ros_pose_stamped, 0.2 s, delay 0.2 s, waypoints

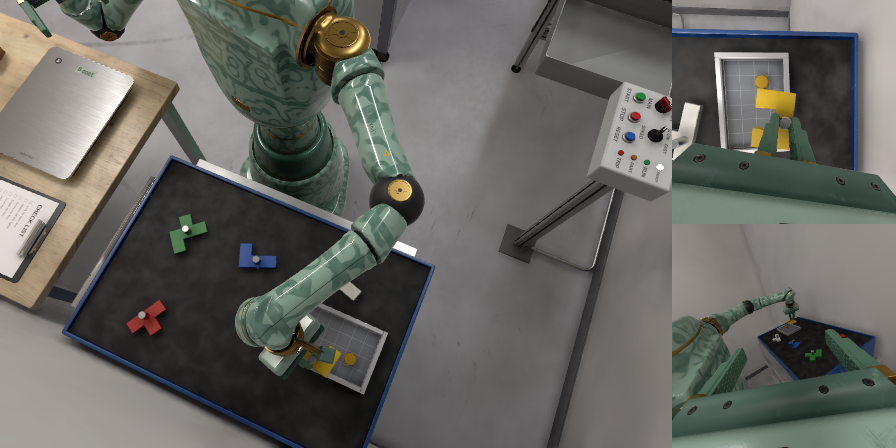R 307 -191 1284, 27 96 -7, 96 -28 -4, 110. L 529 523 1053, 2 37 -93, 100 -2 1, 15. Base. Camera 526 580 1963, -25 -19 -95, -60 80 0
right_pose: {position: {x: 0.3074, y: -0.1908, z: 1.2841}, orientation: {x: -0.593, y: -0.428, z: -0.535, w: 0.423}}
right_gripper: {position: 0.1100}
left_pose: {position: {x: 0.5294, y: 0.5229, z: 1.0526}, orientation: {x: -0.701, y: -0.688, z: -0.137, w: 0.128}}
left_gripper: {position: 0.0153}
base: {forward: 0.0000, left: 0.0000, turn_left: 0.000}

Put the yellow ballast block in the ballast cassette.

right_pose: {position: {x: 0.3068, y: -0.1911, z: 1.2838}, orientation: {x: -0.593, y: -0.428, z: -0.535, w: 0.423}}
left_pose: {position: {x: 0.5222, y: 0.5325, z: 1.0206}, orientation: {x: -0.640, y: -0.745, z: -0.125, w: 0.143}}
left_gripper: {position: 0.0000}
base: {forward: 0.0002, left: -0.0006, turn_left: 0.000}
